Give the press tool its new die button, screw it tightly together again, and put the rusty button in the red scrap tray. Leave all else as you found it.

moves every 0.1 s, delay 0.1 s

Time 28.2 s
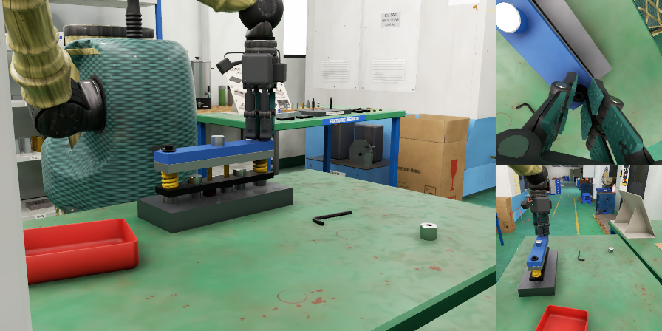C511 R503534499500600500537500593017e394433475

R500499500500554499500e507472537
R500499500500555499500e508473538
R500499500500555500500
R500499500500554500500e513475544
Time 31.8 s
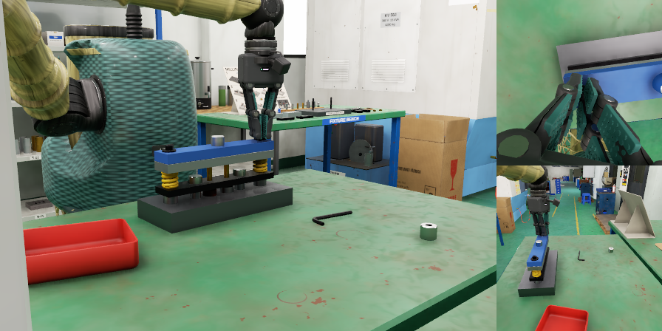C511 R503534498500600499406499465006e394466450

R500501501501448500500
R500501501501467500500e503516493
hold
hold
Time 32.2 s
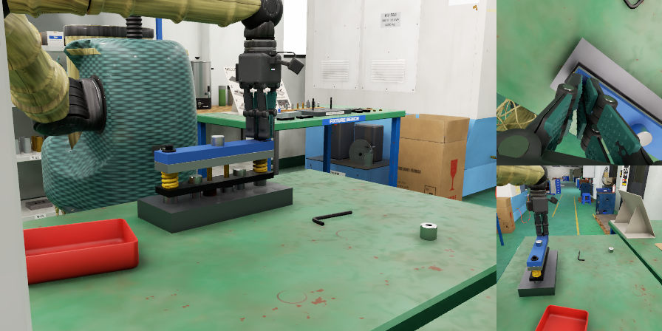C511 R503534498500600500450500413006e395474446

hold
R500500501500501500510
R500500501500506500500
R500500501500524500500
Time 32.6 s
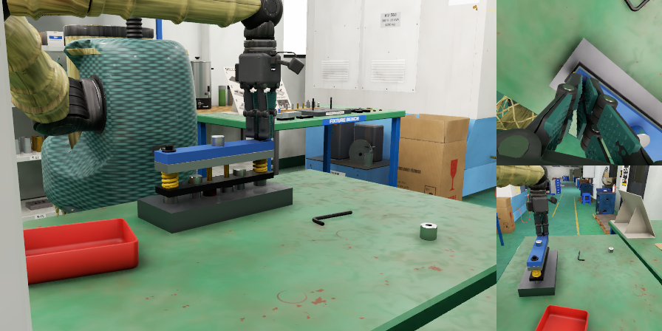C511 R503534498500600500450500414010e395475445

R500499501500544500500e498483508
R501499501500553500500
R501499500500554500500e497478511
R500499500500555500500
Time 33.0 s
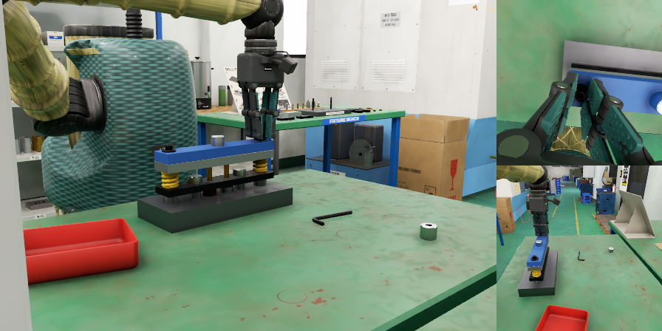C511 R503534499500600500408500460017e394468449

R500499500500555499500e496477513
R500499500500555499500
R500500500500555500500e498476516
R500499500500554500500
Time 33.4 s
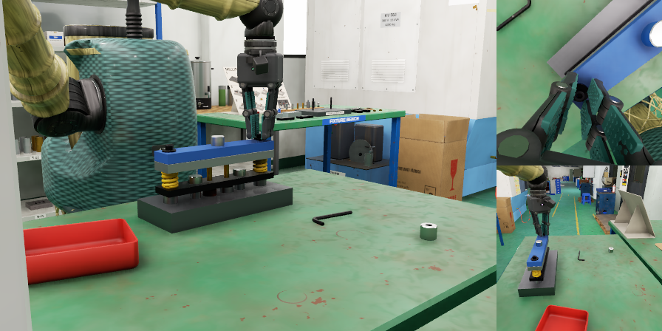C511 R503534498500600500408500540017e393458454

R500500500500554500500e499475518
R500499500500555500500
R500500500500555500500e500473522
R500499501499554500500e501474523
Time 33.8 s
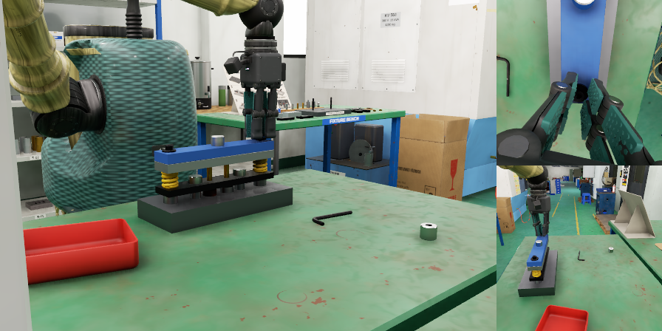C511 R503534498500600500467500594017e393446463

R500499500499554500500
R500499500500555499500e503471529
R500499501500555499500
R500500501500554500500e506472533
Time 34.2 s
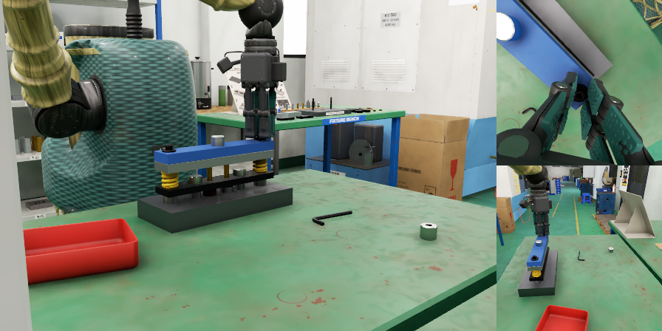C511 R503534499500600500546500589017e393434474

R500500500500554500500
R501499500500554500500e508473538
R500499500500555500500e510474540
R500500500499555500500
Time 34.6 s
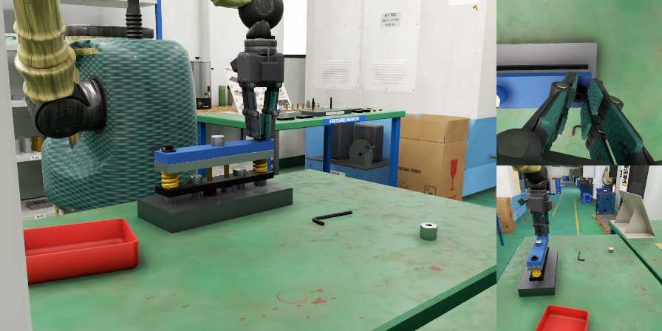C511 R503534499500600500596500528017e397422489

R500499500499554500500e513476546
R500499501500554499500
R500501500500554499500e516482548
R500501500500554500500
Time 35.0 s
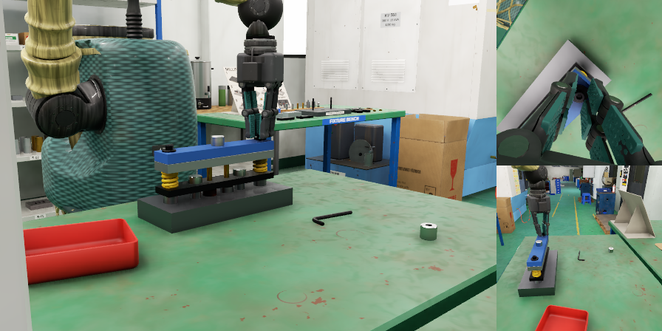C511 R503534499500600500586500448017e402412509

R501500501500551500500e520487547
R501500501499532500500
R500500500499507500483
R499501499500478500500e490505478
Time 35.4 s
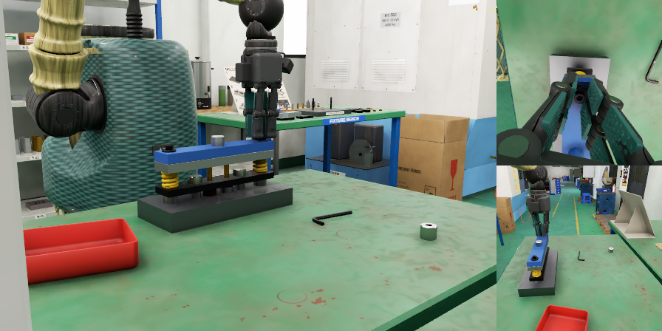C511 R504534499500600500543500410016e410407527

R499501500500456500500
R500500501500446500500e479515449
R500501501500444501500
R500501501501444501500e482523446
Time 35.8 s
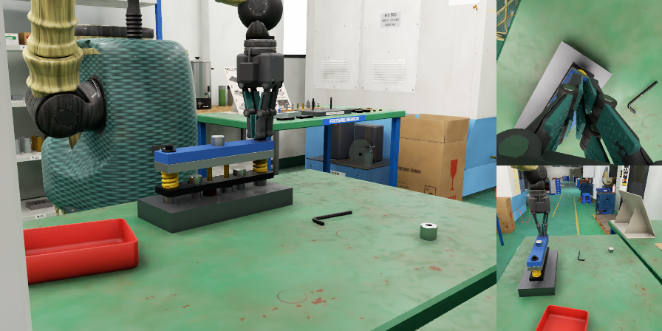C511 R503534499500600499588500452005e404410514

R500501501501444500500
R500501501501444500500e485527449
R500501501501444500500
R500501501501444501500e490531454
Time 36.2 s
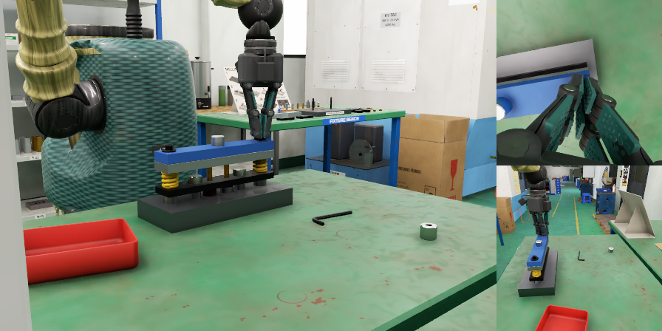C511 R503534499500600499595501532004e398420493

R500501501501444501500
R500501501501445500500e493533461
R500501501501445500500
R500501501501444501500e496533466
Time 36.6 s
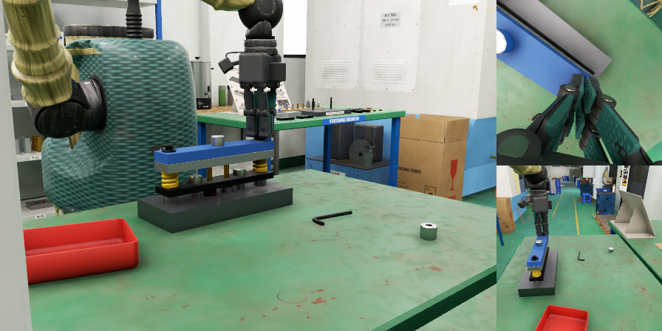C511 R503534499500600499542501591004e394432477

R500501501501444501500
R500501501501444501500e499532471
R500501501501444500500
R500501501501444500500e500531476
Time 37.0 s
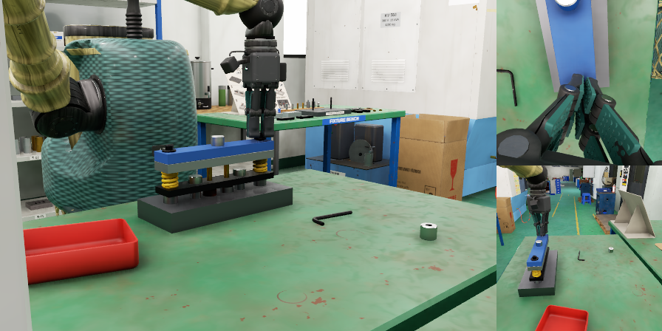C511 R503534498500600499462501592003e393444464

R500501501501444500500
R500501501501444501500e502529480
R500501501500444501500
R500501501501444500500e502528483
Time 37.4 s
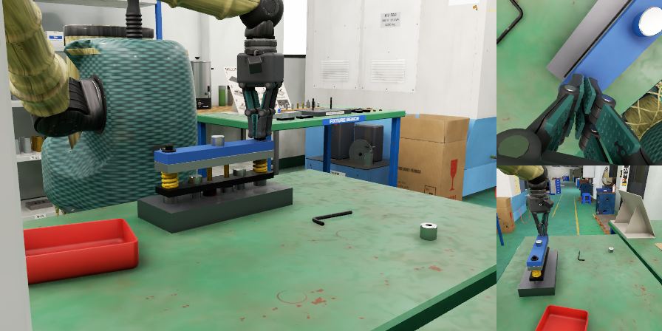C511 R503534498500600499406500535003e393456455

R500501501501444500500e503529484
R500501501501444501500
R500501501501445501500e504526487
R500501501501445500500
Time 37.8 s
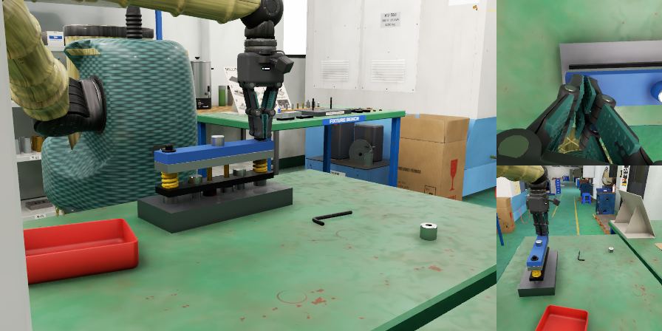C511 R503534498500600499411499455003e394466450

R500501501501448500500e504524489
R500501501500467500500
R500501501501487500500
hold
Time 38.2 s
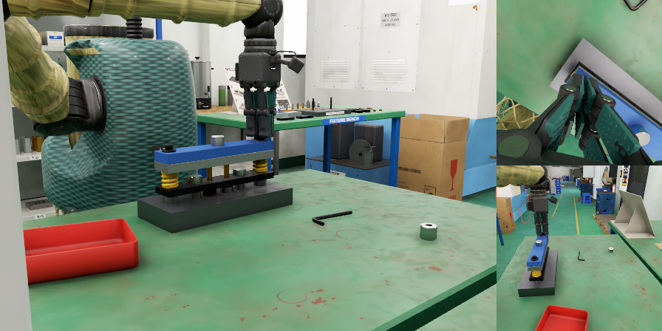C511 R503534498500600499451500413003e395475445

hold
R500501501500502501511
R500500501500507501500
R500500501500525500500e498492503
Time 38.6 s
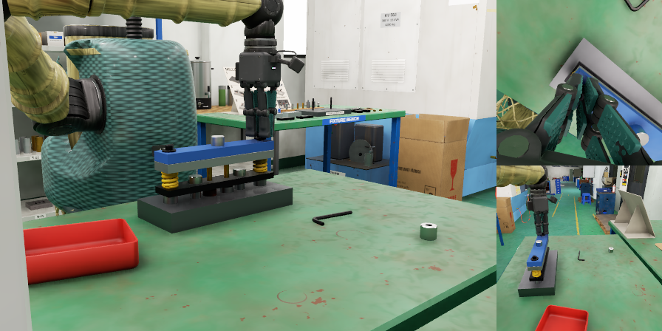C511 R503533498500600500450499414016e395475445

R500500500500544499500
R500499500500553499500e496479510
R500499500500554500500
R501499500500554500500e497477512
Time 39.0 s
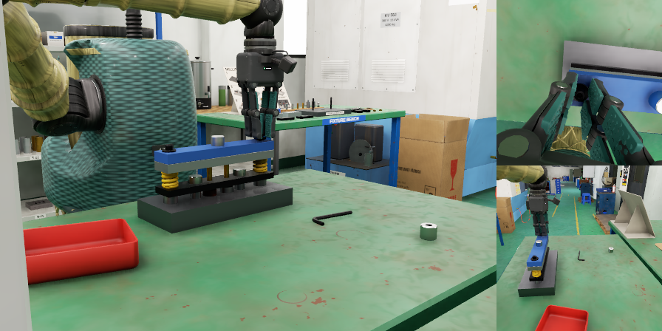C511 R503534499500600500408500461017e394469448

R500499500500555500500
R500499500500555500500e497477514
R500499500500555500500
R500500500500554500500e498475516
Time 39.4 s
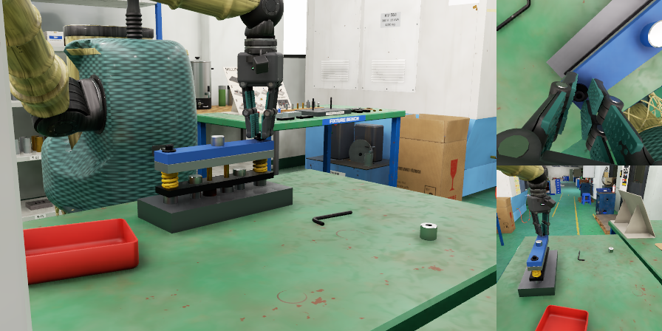C511 R503534499500600500408499540017e393458454

R500499501499554500500e499475518
R500499501499555500500
R501499500500555499500e499473522
R500499500500554499500e500473522
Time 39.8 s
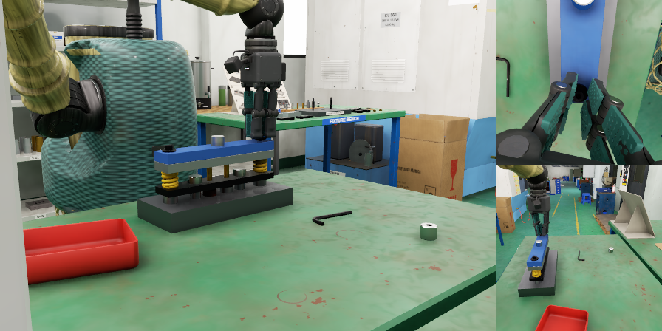C511 R503534499500600500467500594017e393447462

R500500500500554500500e502473525
R500499500500555500500e503472528
R500499501499555500500
R500499501499554500500e505471533
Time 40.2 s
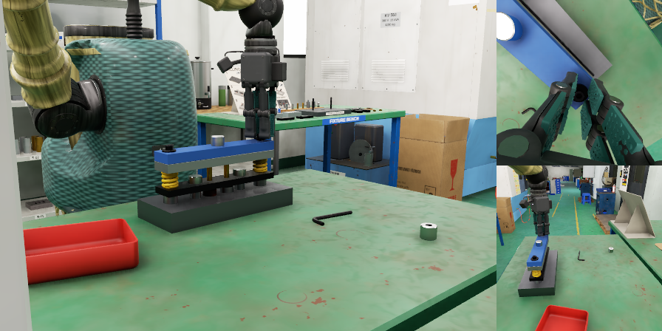C511 R503534498500600500546500589017e393435473

R500499501500554500500
R500500499500555499500e507473537
R500499500500555499500
R500499501500554500500e512474543
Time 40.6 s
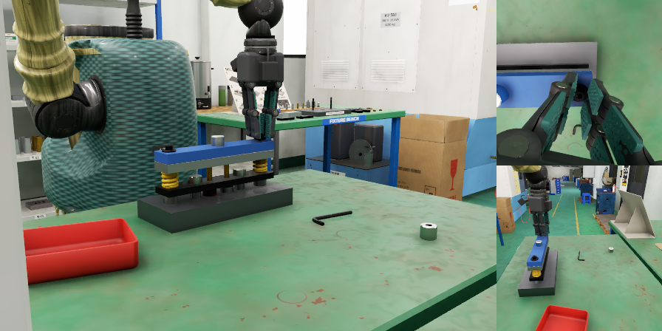C511 R503534498500600500596500527017e396423488

R500500500500554500500
R500501500500554500500e515479547
R500500501499554500500e517481547
R501500501499554500500
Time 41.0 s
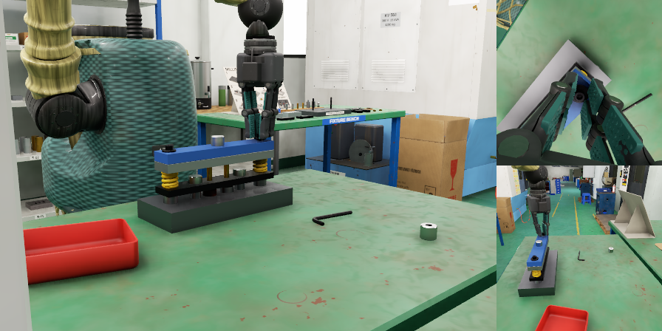C511 R503534499500600500586500449017e402412508

R500501500500551499500
R500500500500532499500e511494529
R500500500500507500483
R499501499500478500500
